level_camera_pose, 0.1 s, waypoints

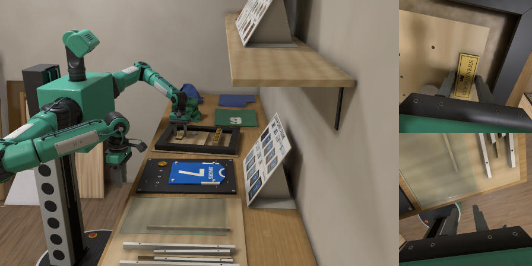R -271 630 1169, 0 100 1, -19 1 -98, 30. L -113 792 2024, 0 100 0, -98 0 18, 44. Base. Camera 831, 0 36 93, 100 1 0
R432658542500600501481501402030 L472698756500600500402500518044 B500500500

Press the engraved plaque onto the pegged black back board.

R432657542500600501481501402030 L472698756500600500401500517025
